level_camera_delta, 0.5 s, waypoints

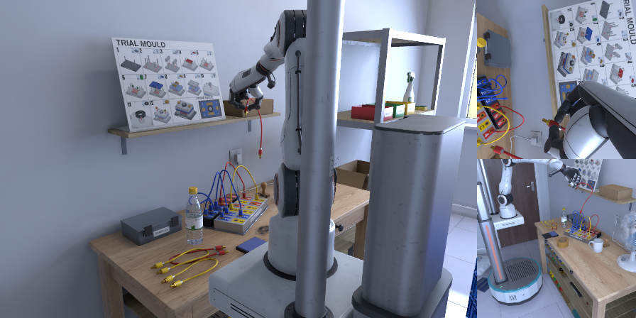R 32 161 1431, 11 80 59, -98 -1 20, 0, tips 28 51 155, 26 79 156, 9 65 87, -14 62 77, -32 60 70. Base. Camera 641, 0 25 97, 100 0 0

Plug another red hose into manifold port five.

R502500502500500500499t500513495i503486492m500500501r500499501l501499502 B501510500
